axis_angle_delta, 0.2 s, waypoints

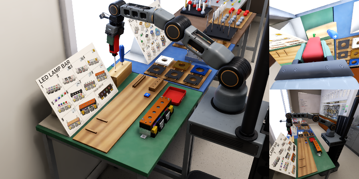R 718 -73 262, 21 -2 -98, -6 -100 1, 42. Base. Camera -155 1264 1029, 40 -72 -56, -87 -48 0

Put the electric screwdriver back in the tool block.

position: -0.3 0.2 -1.8; rotation: 0.39 -0.51 0.76 0.6; gripper: 3.2
base: 0.0 0.0 0.0
